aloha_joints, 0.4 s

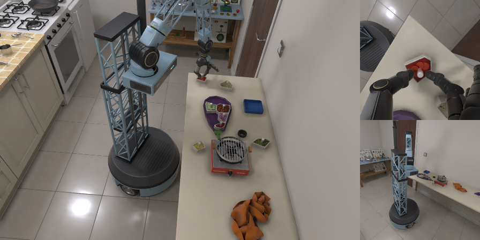R joints -66 43 -2 124 5 10 6, 291 479 63, 3 4 -100, 59 81 5, 26, tips 0 -26 175, 30 124 157, 0 24 178, -30 125 157. Torso joints 606. Base. Camera 732 -1133 1278, -24 65 -72, 92 40 5
[-1.151, 0.756, -0.031, 2.162, 0.090, 0.174, 0.097, 0.17, 0.000, -0.026, 0.175, 0.030, 0.124, 0.157, 0.000, 0.024, 0.178, -0.030, 0.125, 0.157, 0.606, 0.000, 0.000, 0.000]

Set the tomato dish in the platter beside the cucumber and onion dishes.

[-1.151, 0.761, -0.031, 2.160, 0.090, 0.171, 0.097, 0.04, 0.000, -0.014, 0.172, 0.030, 0.120, 0.161, 0.000, 0.006, 0.173, -0.030, 0.121, 0.161, 0.606, 0.000, 0.000, 0.000]
